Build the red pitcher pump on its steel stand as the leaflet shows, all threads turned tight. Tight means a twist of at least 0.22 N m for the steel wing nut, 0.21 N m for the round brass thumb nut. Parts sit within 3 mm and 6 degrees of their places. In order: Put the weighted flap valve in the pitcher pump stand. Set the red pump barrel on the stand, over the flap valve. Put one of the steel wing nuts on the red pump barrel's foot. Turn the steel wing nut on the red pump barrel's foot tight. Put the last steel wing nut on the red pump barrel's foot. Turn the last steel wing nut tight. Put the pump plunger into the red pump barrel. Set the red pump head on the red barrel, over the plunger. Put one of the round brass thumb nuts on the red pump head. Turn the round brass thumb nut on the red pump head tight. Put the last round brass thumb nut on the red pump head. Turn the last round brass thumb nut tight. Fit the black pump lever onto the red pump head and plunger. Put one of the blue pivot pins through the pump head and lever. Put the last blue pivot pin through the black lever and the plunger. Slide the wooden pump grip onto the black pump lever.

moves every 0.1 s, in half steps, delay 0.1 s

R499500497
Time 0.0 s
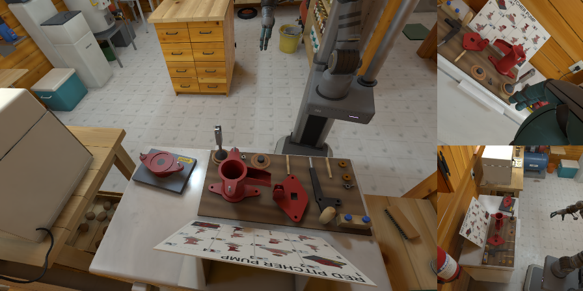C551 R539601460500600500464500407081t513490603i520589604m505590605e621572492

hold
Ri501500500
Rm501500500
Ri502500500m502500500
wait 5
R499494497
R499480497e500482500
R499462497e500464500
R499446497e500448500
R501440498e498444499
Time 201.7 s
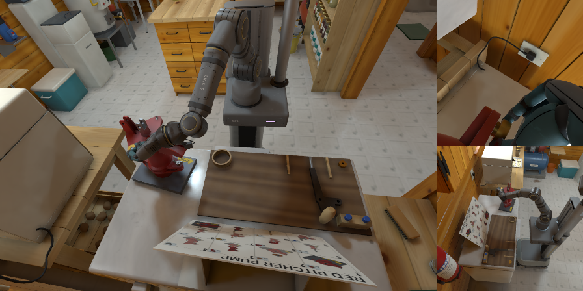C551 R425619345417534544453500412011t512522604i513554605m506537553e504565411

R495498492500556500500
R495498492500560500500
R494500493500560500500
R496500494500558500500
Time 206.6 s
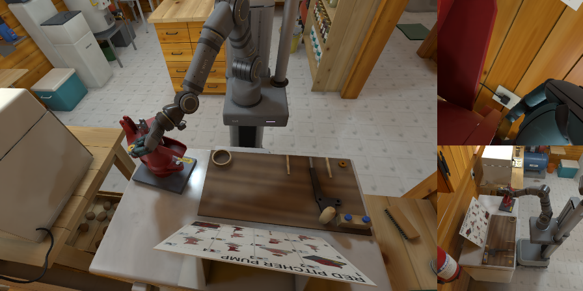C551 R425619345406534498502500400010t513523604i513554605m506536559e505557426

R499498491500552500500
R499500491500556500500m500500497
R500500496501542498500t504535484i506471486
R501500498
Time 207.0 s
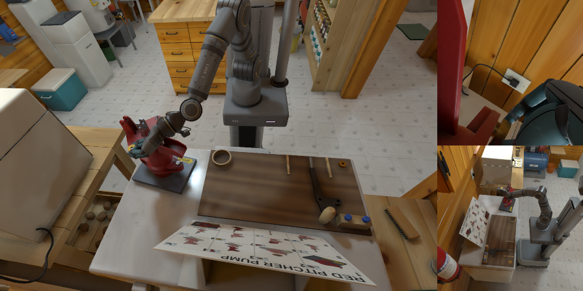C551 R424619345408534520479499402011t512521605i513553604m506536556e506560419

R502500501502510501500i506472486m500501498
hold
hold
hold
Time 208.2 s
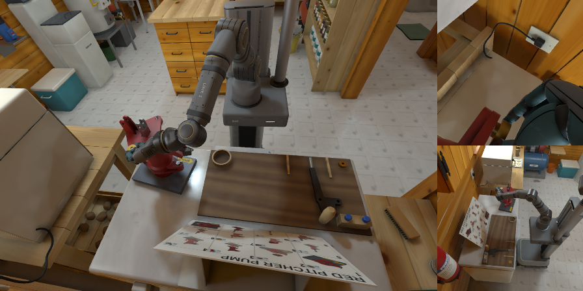C551 R424619344425534557439500420012t511521605i513553604m506538552e504569405

hold
hold
R501498498500522500500
R497498497500542500500i505473487
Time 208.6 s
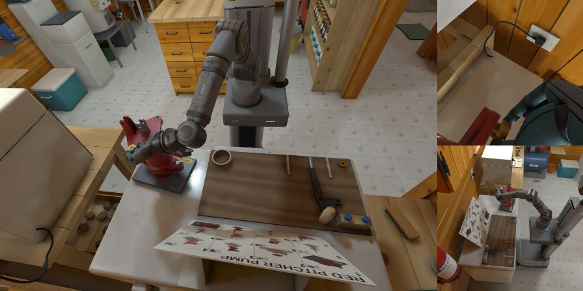C551 R424619344426534558438500421012t511521605i513553604m506538552e503569405

R496498494500558500500
R496498494500558500500
R499500497500544500500
hold
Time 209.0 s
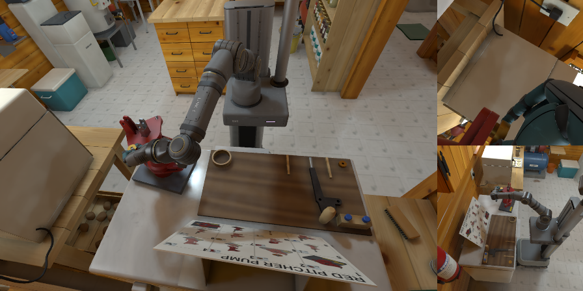C551 R424619344445535576419499441013t511520605i514552604m506538552e501580396

hold
R498500506502506501500
Rt507534484i505471486
hold
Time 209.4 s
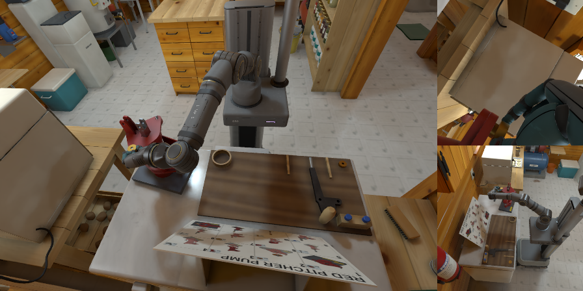C551 R425619343450534580415500447010t512523604i514553605m506538552e499586392

hold
Rt503518494i503484494
Rt499500500i501500500
Rt500499500i501501500
R493500506t500498500i500501500
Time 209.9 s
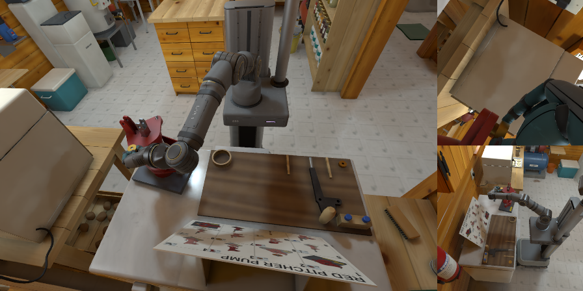C551 R425619344451534580415500448012t513522604i514556605m506538552e499586392

Rt500498500i500501500
Rt500498500i500501500
Rt500491500i500508500m500499504
Rt500490500i499511500m500499505
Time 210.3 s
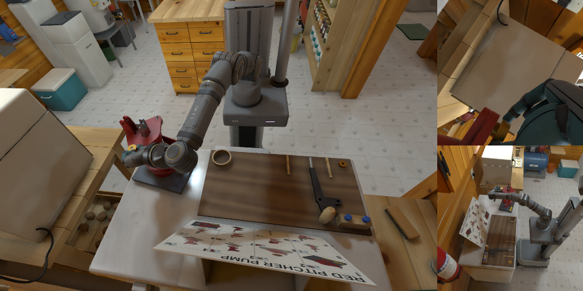C551 R425619344451534580415500448016t513519604i514558605m506538552e499586392

Rt500493500i499509500
Rt500498500i499502500m499500505
R504496495t500501500m499500505
R510486485t500502500i500498500
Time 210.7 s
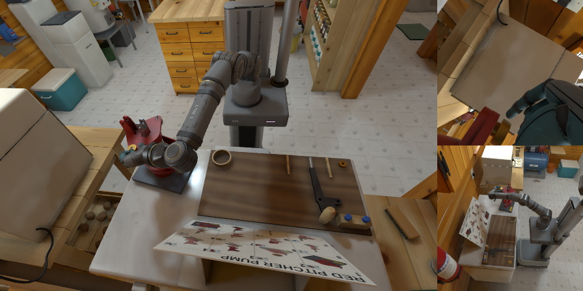C551 R424619344451534580415500448028t513512605i513567605m505537559e499586392

R518480475
R525480469498498499500
R545492470494494498500m500499501
R573510472487486495500
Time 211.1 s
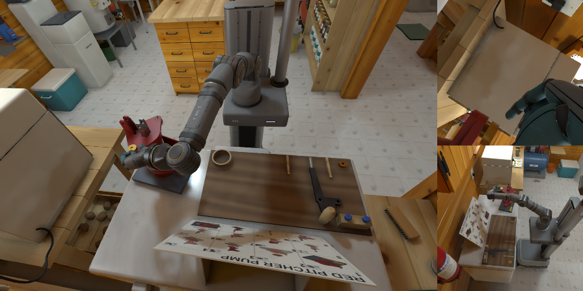C551 R427617340451535580415500447025t513513605i513566605m505537562e500588391

R607526472479478492500
R635542472475472488500e550428538
R654550472471470487500e551432541
R661552475470468484500
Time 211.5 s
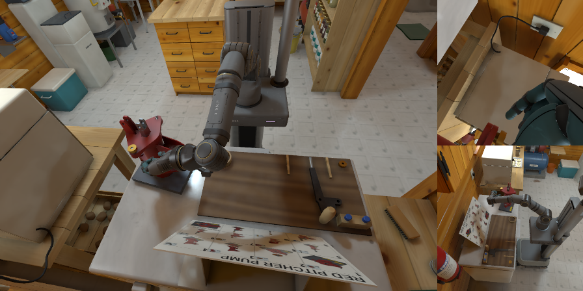C551 R445622335443545568422497437025t513513605i513565605m505536562e507581394

R664550479470470482500
R665550483471470481500
R665548487474472479500
R666548492474472477500
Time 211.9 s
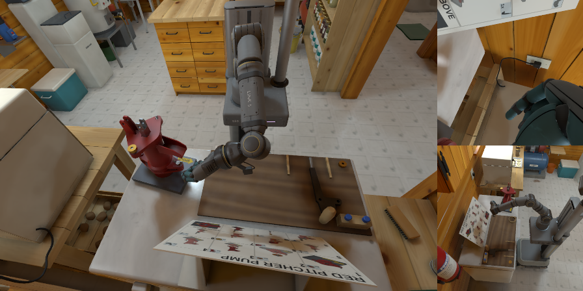C551 R472631331437561548434491425025t513513605i513565605m505536562e515572400

R665546498477474476500
R664544502478474474500
R664544508480474473500
R664542513481474471500e527488519
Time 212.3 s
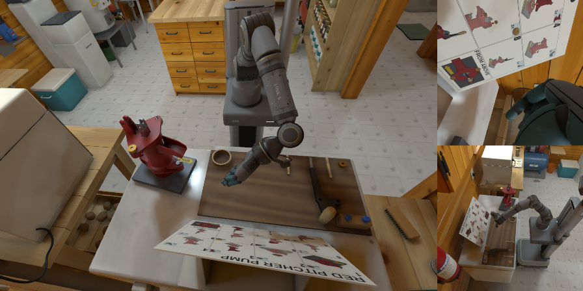C551 R500639329440575529445488417025t513513605i513565605m505536562e522567405

R664542519483476470500e524492515
R662540523483476470500
R662538529486476469500
R660538535488476470500
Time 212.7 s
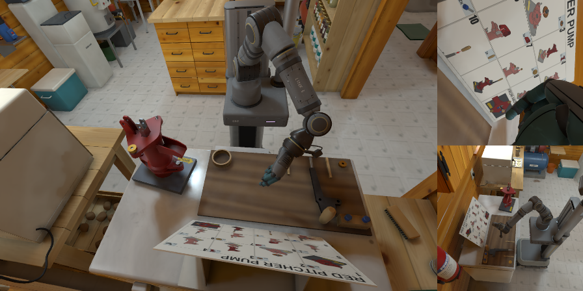C551 R528646332450586513456488411025t513513605i513565605m505536562e527566407

R660536541490478469500
R658536547493478467500
R656536550496478466500
R654536556497478467500
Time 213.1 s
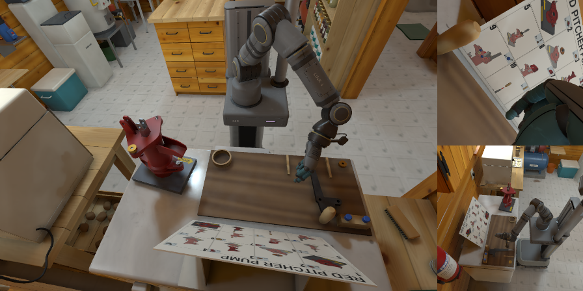C551 R555653338465594502466489407025t513513605i513565605m505536562e532566409

R652534562499478468500
R650534567501478468500
R644532571503480469500e534516496
R640530572504480467500e534520494
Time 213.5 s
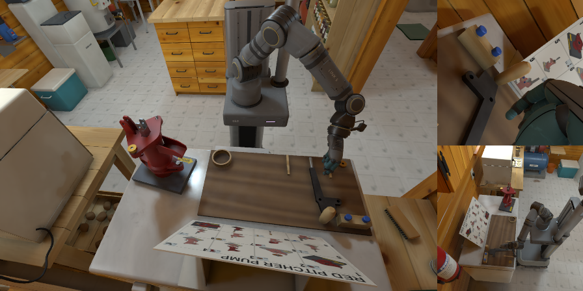C551 R582659348483598498476494403025t513513605i513565605m505536562e538568409

R621526565504484472500
R594520552504486478500
R560512533503492486500
R532508518
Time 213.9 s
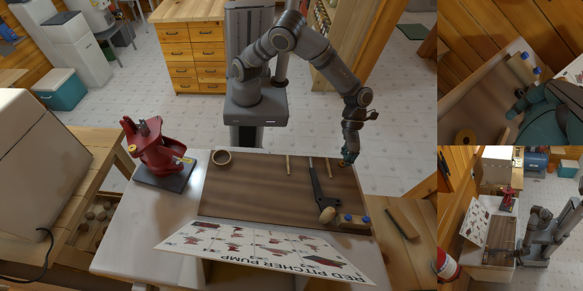C551 R602663359497600500485499401025t513513605i513565605m505536562e544571409

R511502506501498496500
hold
hold
hold
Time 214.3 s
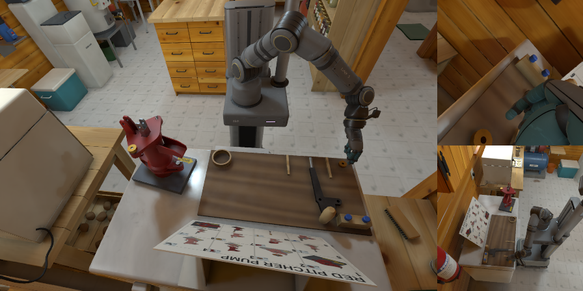C551 R604664360499600500486500401025t513513605i513565605m505536562e545572409

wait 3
R496498499
hold
hold
R496516500
R494534500499500497500
R494548500
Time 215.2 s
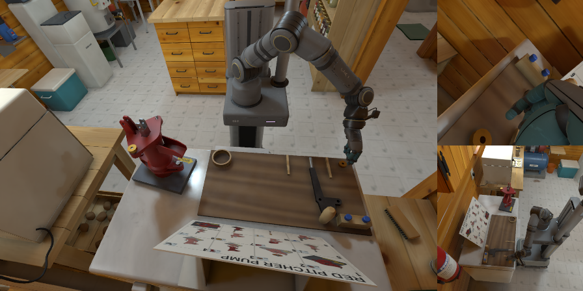C551 R604665360499600500486500401025t513513605i513565605m505536562e545572409

R494552498
R496544499
R498534499
R498520499
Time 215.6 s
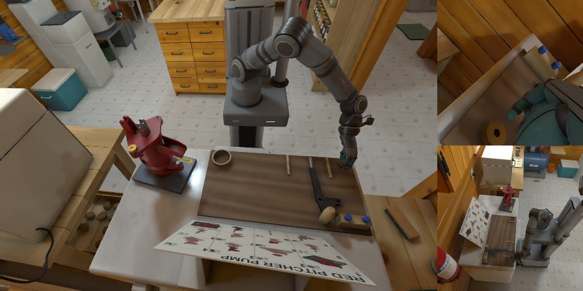C551 R604673360500600500486500401025t513513605i513565605m505536562e548575407

hold
hold
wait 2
Rt500505500i500495500
hold
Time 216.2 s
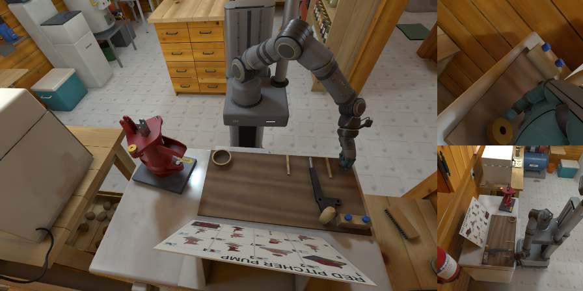C551 R604675360501600500486500401025t513513605i513565605m505536562e549576406

Rt500505500i500495500
Rt500504500i500495500
Rt500504500i500495500
Rt500504500i500495500
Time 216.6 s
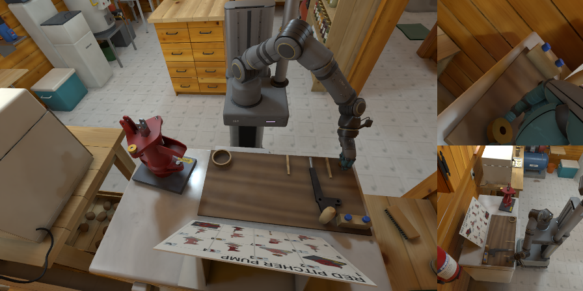C551 R604675360501600500486500401017t513519605i513560605m505536562e549576406

Rt500505500i500495500
Rt500501500i500499500
Rt500507498i501493498m500500499
Rt501513496i502487496m500500497
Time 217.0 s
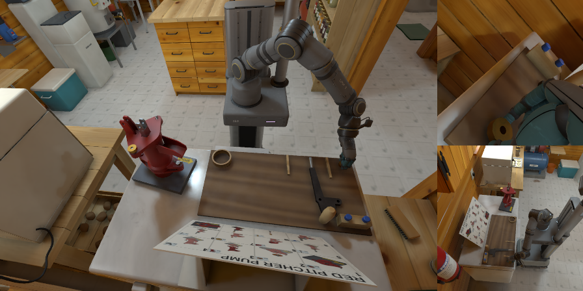C551 R604675360501600500486500401013t513521605i513557606m505536562e549576406

Rt501516495i502484495
Rm500500497
R498490499t501516496i502484495m500500497
R498474499
